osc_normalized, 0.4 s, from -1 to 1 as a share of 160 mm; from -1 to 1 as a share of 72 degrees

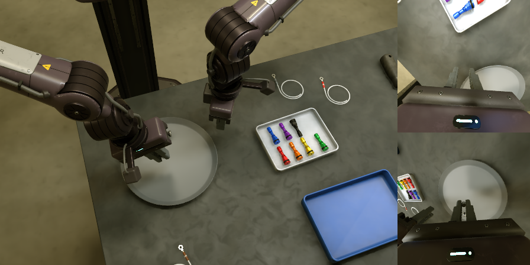R 480 -26 83, 1 37 -93, -8 -92 -37, 9. L 424 140 60, 2 1 -100, 85 -52 1, 26. Base. Camera 837 -70 824, -45 17 -88, 32 95 1

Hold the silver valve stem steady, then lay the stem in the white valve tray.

[-0.123, -0.201, 0.102, 0.185, -0.318, 0.551, 1.00, -0.141, -0.639, -0.054, -0.004, 0.007, 0.274, 0.53, 0.000, 0.000, 0.000]
